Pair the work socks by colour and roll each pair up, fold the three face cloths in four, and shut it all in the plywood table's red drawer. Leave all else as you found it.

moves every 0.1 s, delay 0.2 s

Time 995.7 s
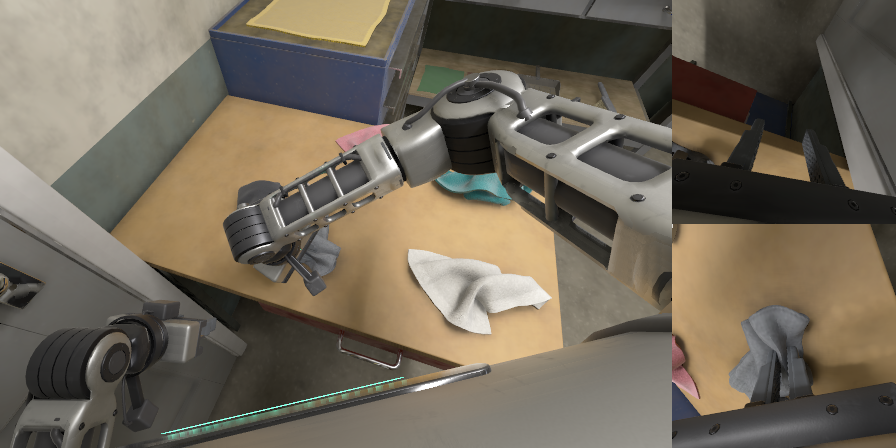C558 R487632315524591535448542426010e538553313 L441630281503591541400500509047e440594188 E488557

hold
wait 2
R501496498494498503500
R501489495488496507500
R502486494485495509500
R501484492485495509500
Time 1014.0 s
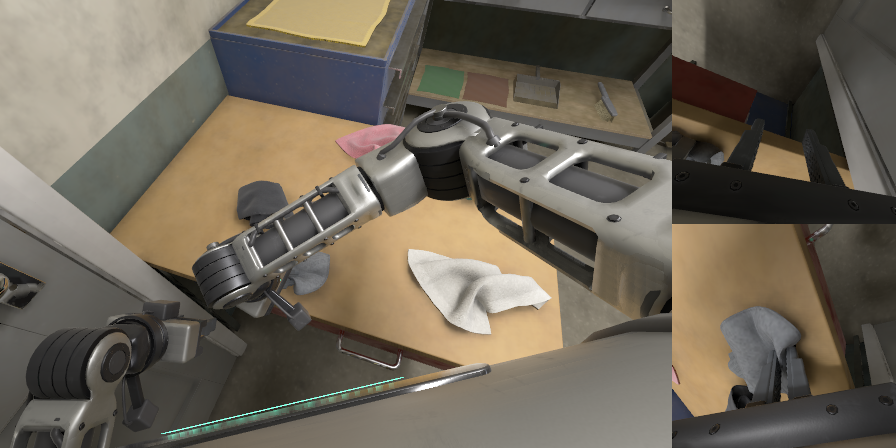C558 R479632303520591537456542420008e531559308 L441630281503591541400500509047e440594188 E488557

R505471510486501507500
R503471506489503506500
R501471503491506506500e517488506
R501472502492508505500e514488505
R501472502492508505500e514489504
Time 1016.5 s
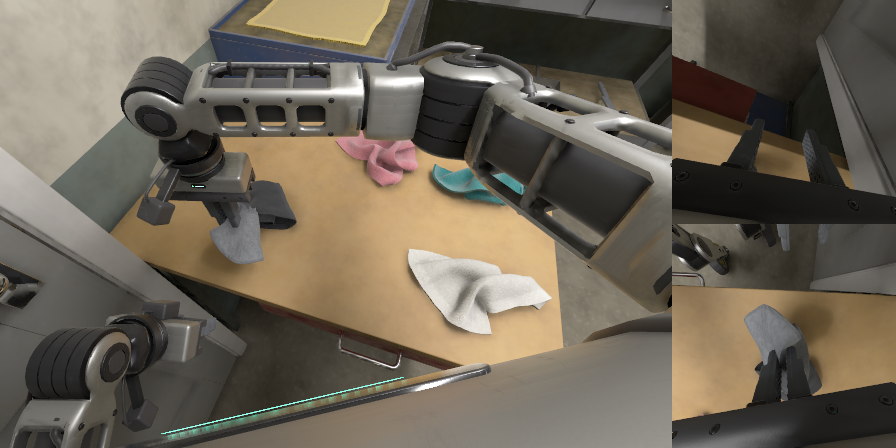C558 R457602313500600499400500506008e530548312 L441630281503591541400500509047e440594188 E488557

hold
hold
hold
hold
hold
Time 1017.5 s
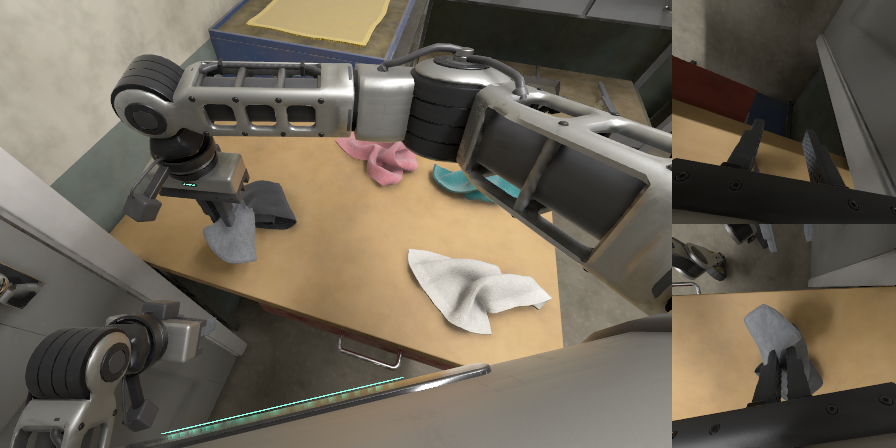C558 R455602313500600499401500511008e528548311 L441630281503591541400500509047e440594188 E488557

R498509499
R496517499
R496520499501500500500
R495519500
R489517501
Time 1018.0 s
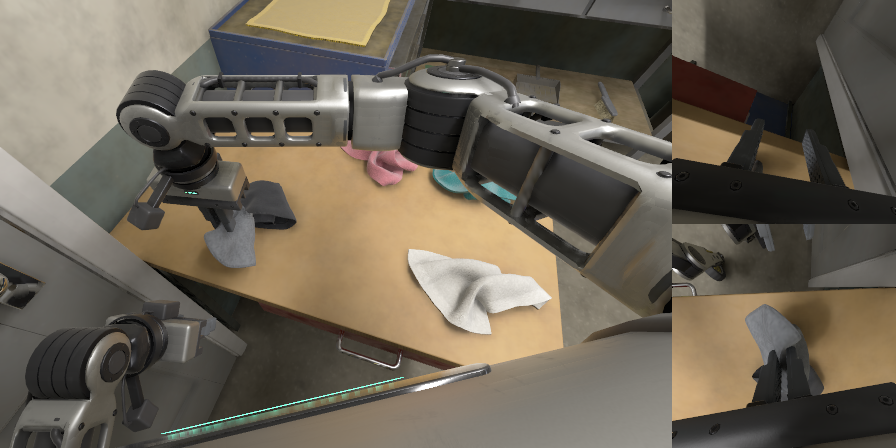C558 R454606313500600499401500511008e527549310 L441630281503591541400500509047e440594188 E488557

R482514502
R479513502
R479513503
R479513503
R480512502
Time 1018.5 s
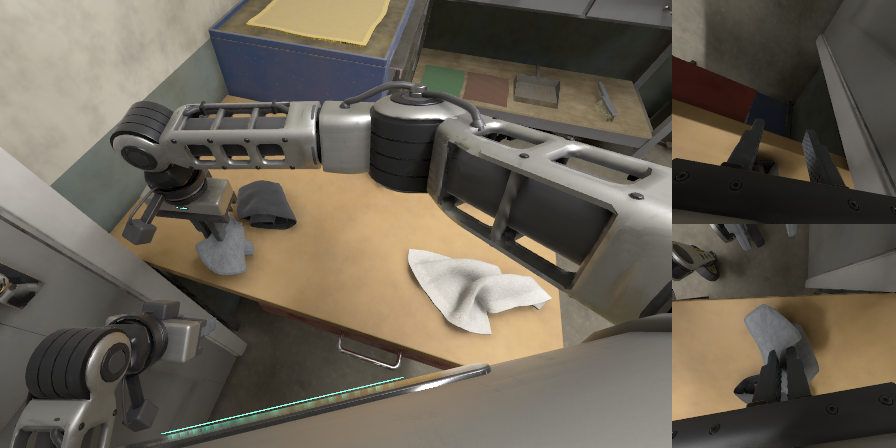C558 R447615314500600500401500511008e519552305 L441630281503591541400500509047e440594188 E488557

R487507501
hold
R500500501
hold
hold
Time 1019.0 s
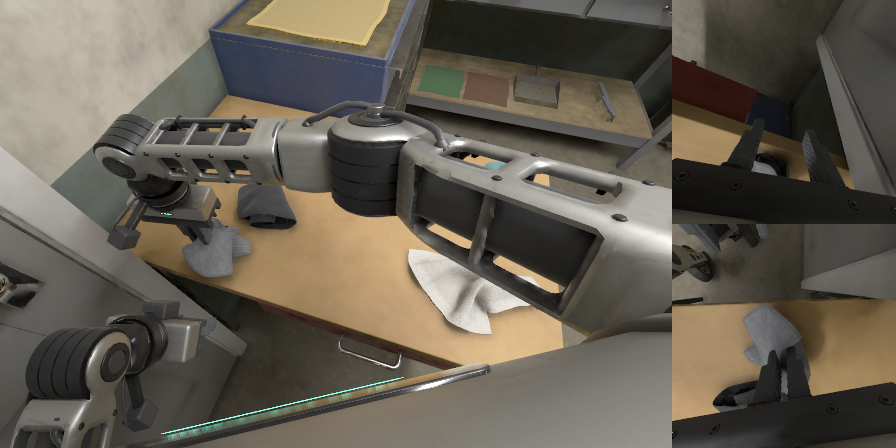C558 R440619315500600500401500511008e509553298 L441630281503591541400500509047e440594188 E488557

R500500500500501500500
R501500500500501501500
R503501500501500506500
R506503500502500512500
R509504499502501516500e543512521
R509503498501501517500
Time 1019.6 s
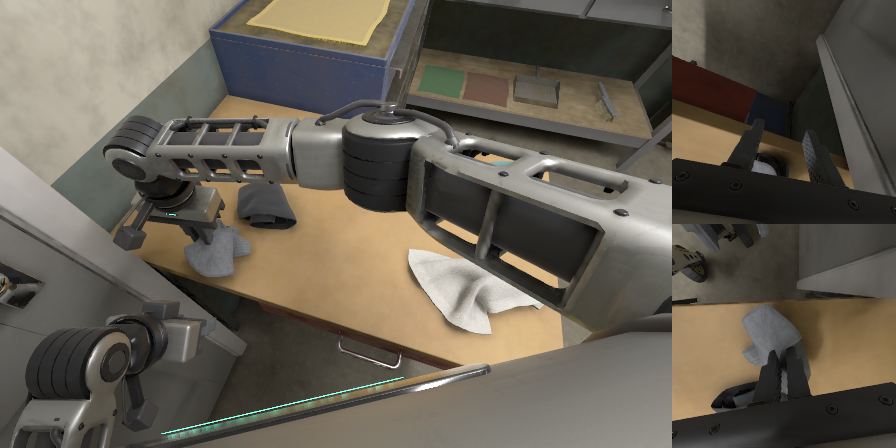C558 R441619315494600501401494511008e513554300 L441630281504591541400500509047e440594188 E488557

R509503499501500516500
R508503499502500516500
R508502499502501516500
R508502499502500517500
R509505499502500517500
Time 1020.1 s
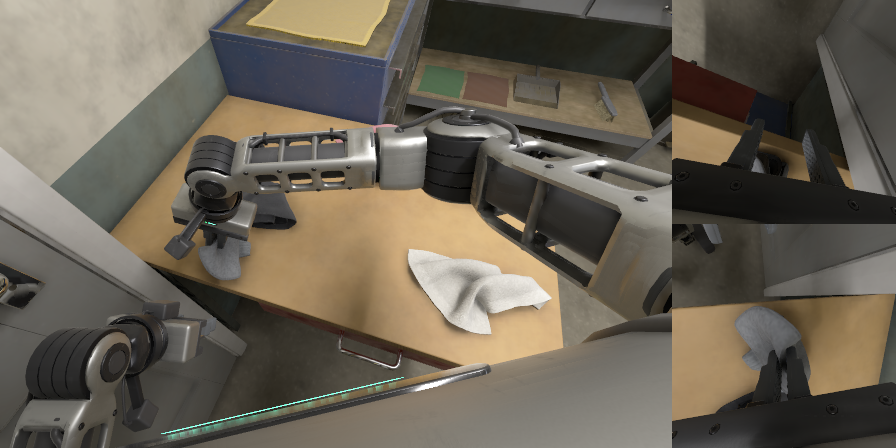C558 R445621314467594504406467511008e535561308 L441630281504591541400500509047e440594188 E488557

R510509498502500518500
R510509498502500519500
R510509499502500519500e535516488
R510509499502500518500
R510509498502500517500
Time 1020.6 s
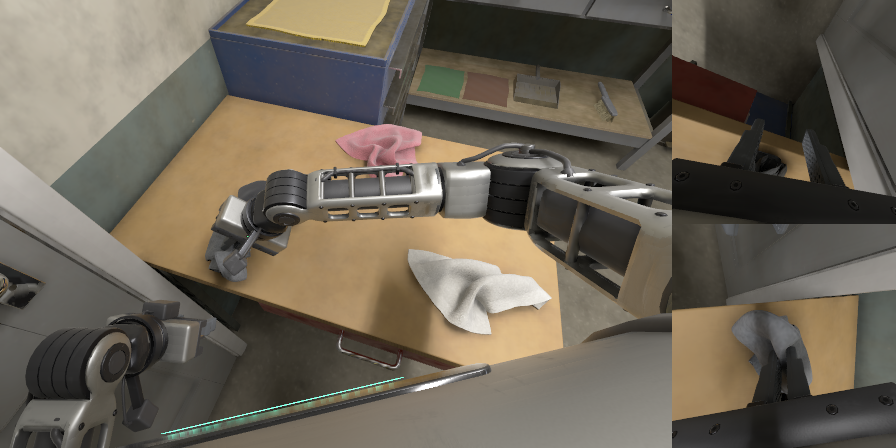C558 R451624314436576508424435509008e555571305 L441630281503591541400500509047e440594188 E488557

R507505499502500512500
hold
hold
R499501500
R500500500499500500516
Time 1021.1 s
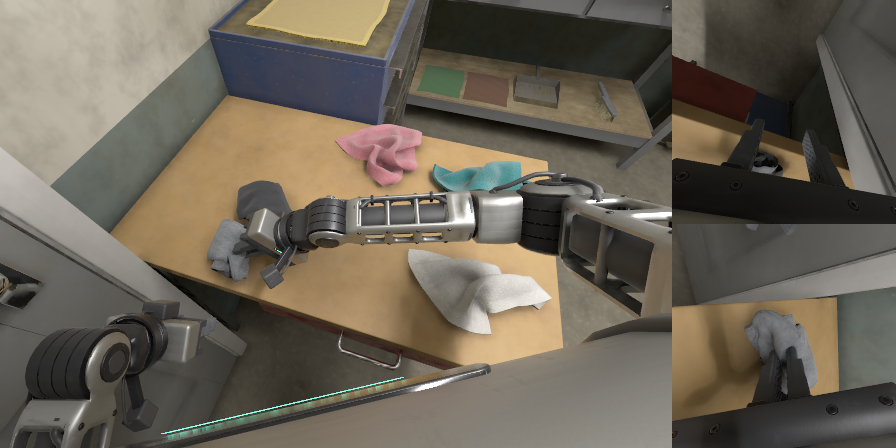C558 R454627313422561510439421507008e567576300 L441630281503591541400500509047e440594188 E488557

R500497500
R500493500500499500500
R499494500
hold
hold
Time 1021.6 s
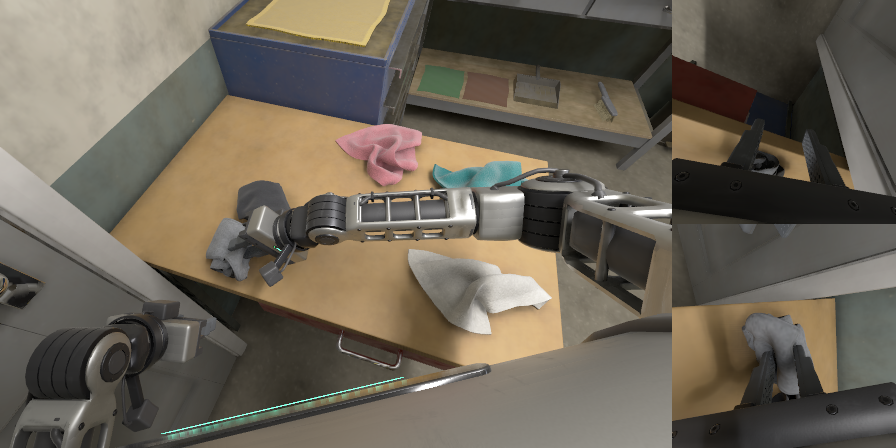C558 R454626313422561509439421507024e567576300 L441630281503591541400500509047e440594188 E488557

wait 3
R515490498
R527482497499500499504
R526482497500496494500
R517486497501491490505
R513488497501488488500e499466522
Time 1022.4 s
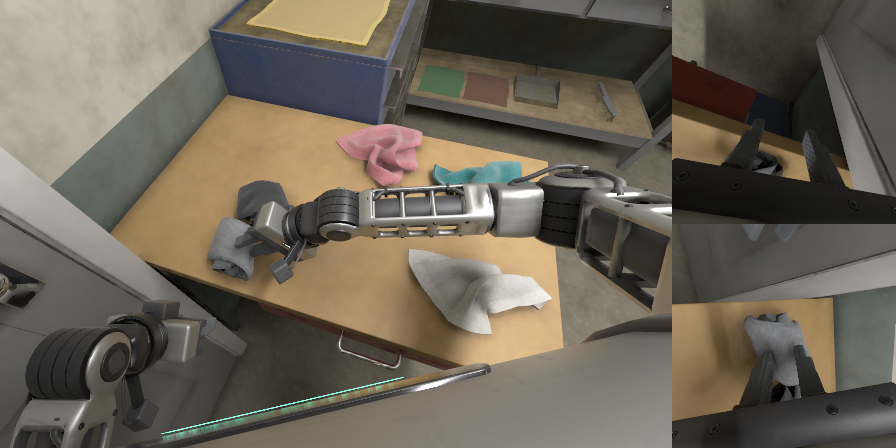C558 R460621313422562509439421508028e573573300 L441630281503591541400500509047e440594188 E488557

R514489498501488487504e496466521
R514488498501488487500
R514488498501488487504
R514488498501489487500
R514488498501489487504
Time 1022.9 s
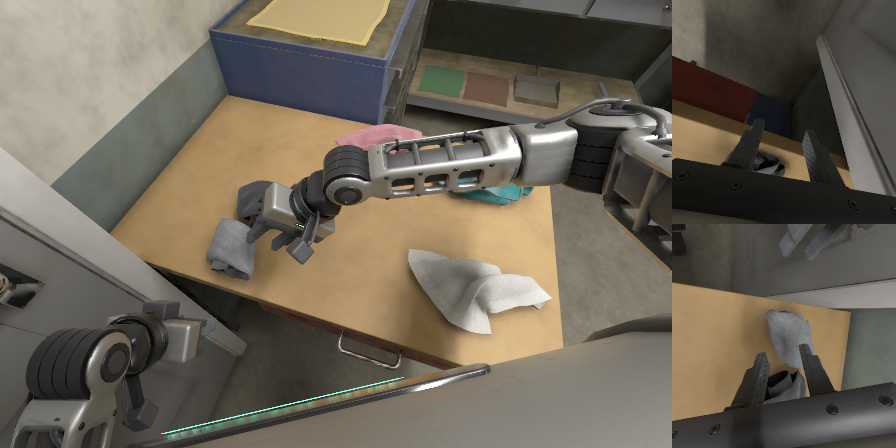C558 R468614311436577497423436492037e574557310 L441630281503591541400500509047e440594188 E488557

R515487497501488487500
R514488498501489488500
R508493499500493493500
hold
hold
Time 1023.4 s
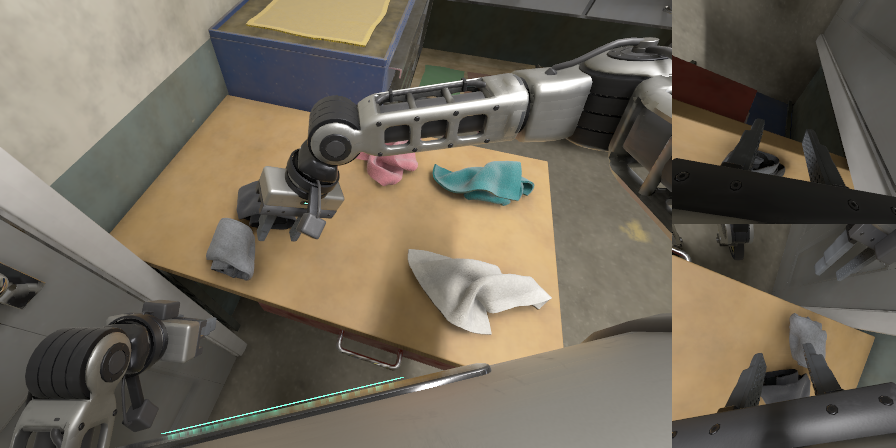C558 R476607310458590487414456474045e570546315 L441630281503591541400500509047e440594188 E488557

R500500500
hold
B493500500
B479500500
B463500500
B453500500
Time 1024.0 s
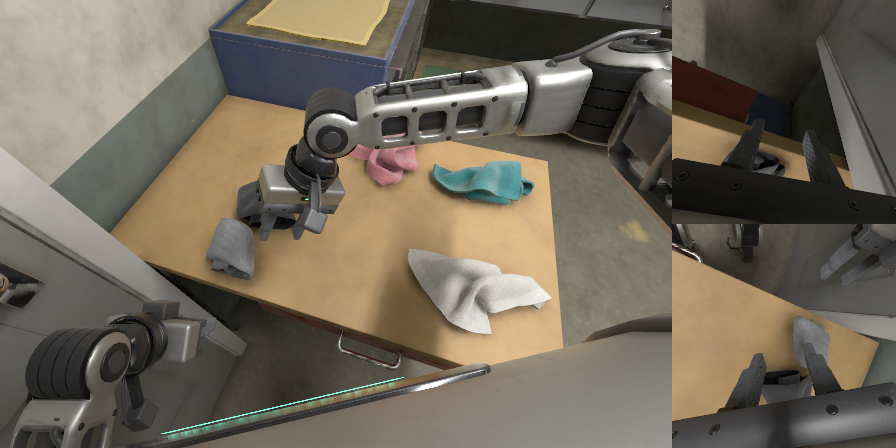C558 R477607310460591486414458472045e570545315 L441630280503591540400500509047e440594187 E488557

B453500499
B461500499
B476500500
B491500498
B496500489
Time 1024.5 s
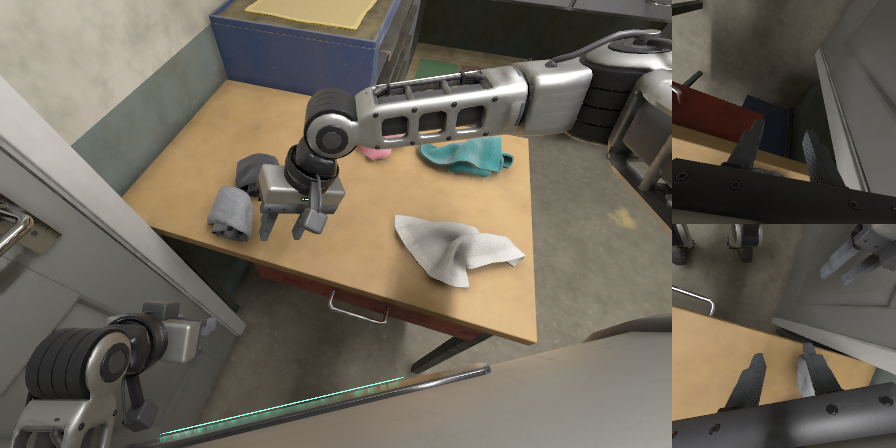C557 R477607310460591486414458472045e570546316 L441630281503591541400500509047e440594188 E488557

B493500475
R501499499 B485501461
L501499499 B479501449
B475501439
R501500500 B473501431
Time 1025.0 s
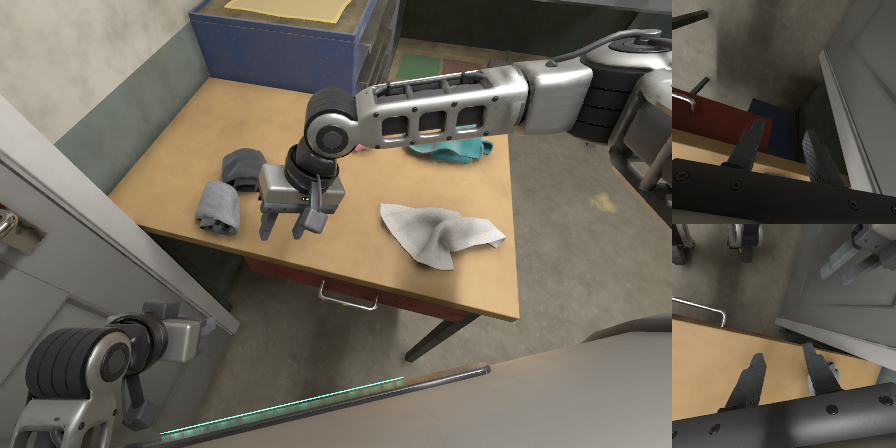C558 R477607310460591486414458472045e570545315 L441630281503591540400500509047e440594188 E488557

B471502427
L500500500 B471502427
B472502431
B475502437
B479501445
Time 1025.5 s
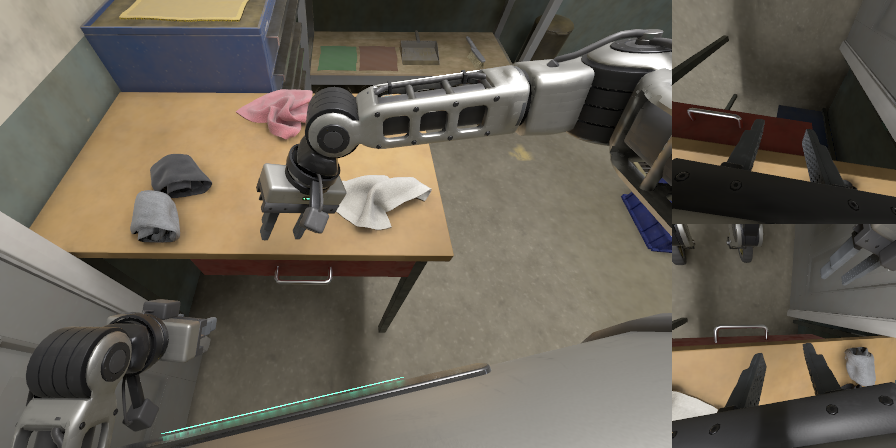C558 R477607310460590486414457472045e570546315 L441630281503591541400500509047e440594188 E488557

B484501457
B488500470
R499500501 B494500485
R498500500 L499500499
hold
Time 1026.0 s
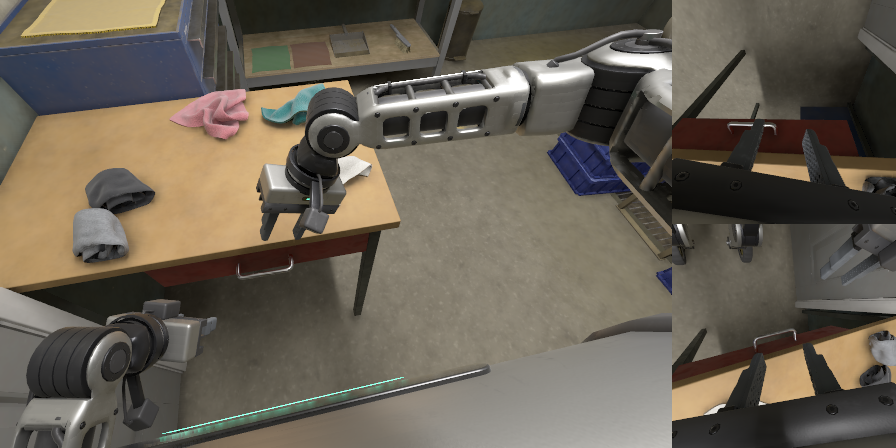C558 R477607310460590486414457472045e570546315 L441630281503591541400500508047e440594188 E488557

hold
hold
hold
E509493
E528479
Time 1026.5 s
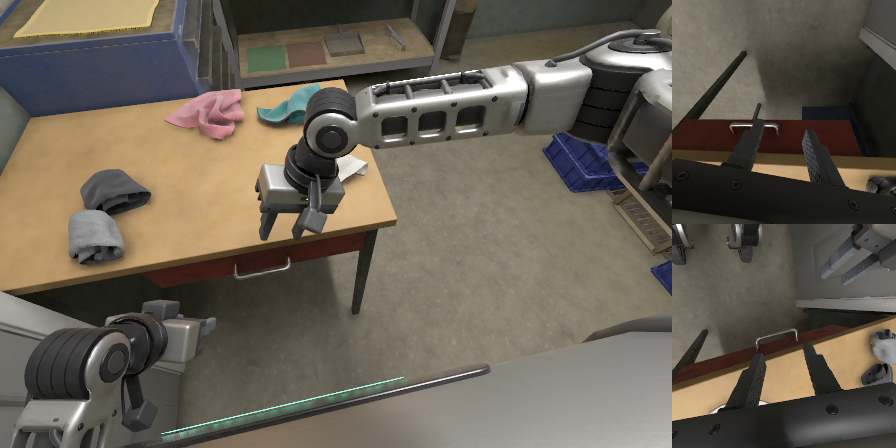C558 R477607310460591486414457472045e570546315 L441630281503591541400500509047e440594188 E488557

E545466
E547465
hold
hold
hold
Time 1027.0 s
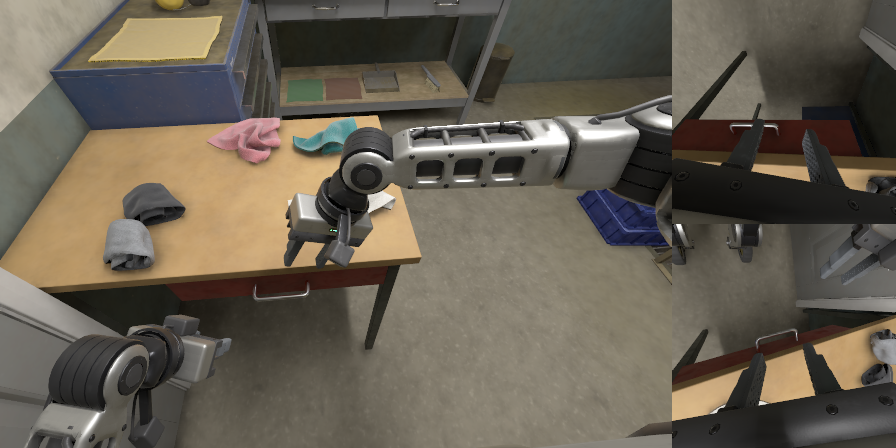C551 R488609311458591492411458485045e581548303 L449632287509591540403500523047e434596195 E497551

hold
hold
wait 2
R505502503502493497500 L502494508500506500500
R510504507504486494500 L505487515499512501500
R511504508504484493500 L506485518499514501500
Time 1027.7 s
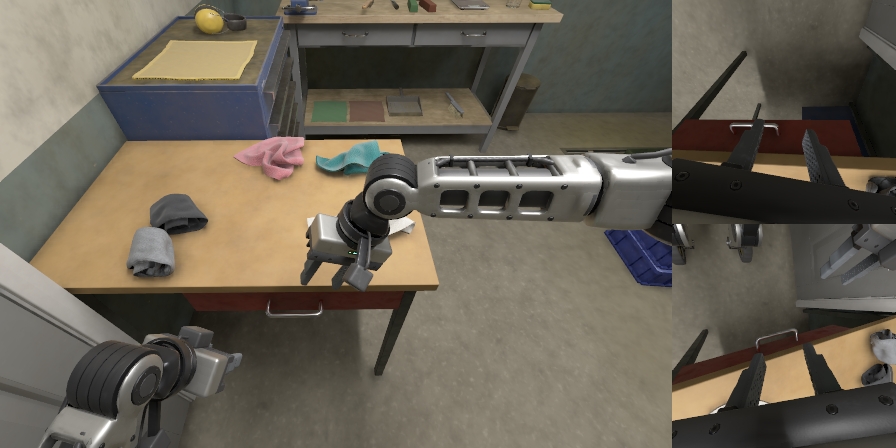C549 R493610311458591494410458490045e585549298 L452633290511591539404500528047e432597199 E500549

R512504508504484493500 L506485518499514501500
R512504508505484492500 L506485518499514501500
R512504508505484492500 L506485519499514501500
R512504508505484493500 L506486518498514500500
R512504509505484493500 L505485518498513500500
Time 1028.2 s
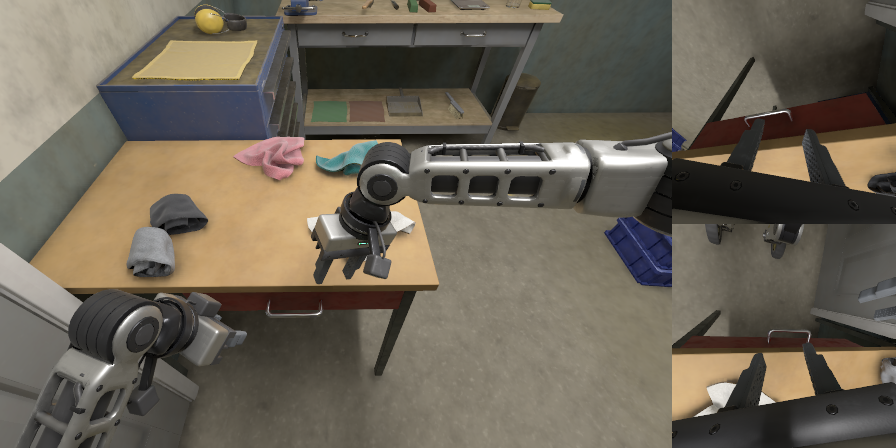C549 R499612315472596492413471461045e582546300 L455625299519592534414499551047e426601216 E500549

R512504509505484492500 L505485518499513501500
R511504509504484492500 L506486518499514501500
R512504509504484493500 L506486517499514501500e491495535
R512503509505484493500e495491503 L506485517499514501500e486490535
R511503509505484493500 L505485518499514500500e483487535
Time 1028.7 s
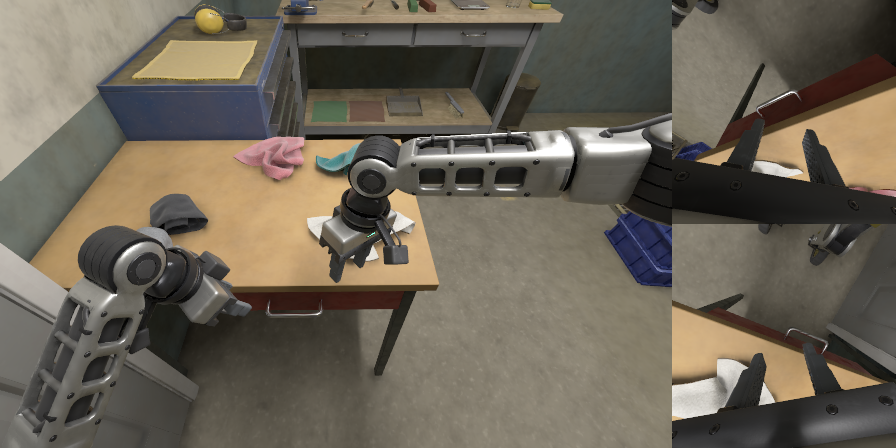C549 R505614320487599494426487435045e579543301 L458617308525593526430499571047e422602235 E500549

R511503509504485493500 L505486518500514500500e483485534
R509503508504488495500 L506493517502514502500e484485528
R505502506504491498500 L508500516504515504500e486486521
R503502505504493499500 L508503515506515505500e493489517
R503502505503493499500 L508503515506515505500
